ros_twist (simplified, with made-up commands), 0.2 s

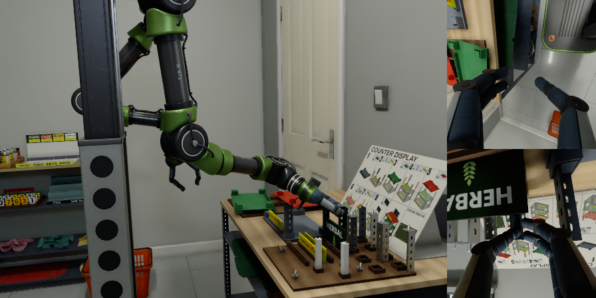R 578 -170 106, 83 -9 -55, 11 99 0, 0, tips 0 -7 145, 12 8 146, -12 8 146. L 156 215 138, 37 -4 -93, -93 6 -37, 42, tips 0 30 146, 12 -29 147, -12 -29 147. Base. Camera 15 -1232 474, 19 97 -14, 98 -19 -3

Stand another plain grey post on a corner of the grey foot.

right_twist: {linear: {x: 0.009, y: 0.014, z: 0.100}, angular: {x: 0.00, y: 0.00, z: 0.00}}
right_gripper: {position: 0.000}
right_thumb: {thumb_x: 0.000, thumb_y: 0.000, thumb_z: 0.000}
right_index: {index_x: 0.000, index_y: 0.000, index_z: 0.000}
right_middle: {middle_x: 0.000, middle_y: 0.000, middle_z: 0.000}
left_twist: {linear: {x: 0.000, y: 0.000, z: 0.000}, angular: {x: 0.00, y: 0.00, z: 0.00}}
left_gripper: {position: 0.042}
left_thumb: {thumb_x: 0.000, thumb_y: 0.000, thumb_z: 0.000}
left_index: {index_x: 0.000, index_y: 0.000, index_z: 0.000}
left_middle: {middle_x: 0.000, middle_y: 0.000, middle_z: 0.000}
cmd_vel: {linear: {x: 0.000, y: 0.000}, angular: {z: 0.00}}
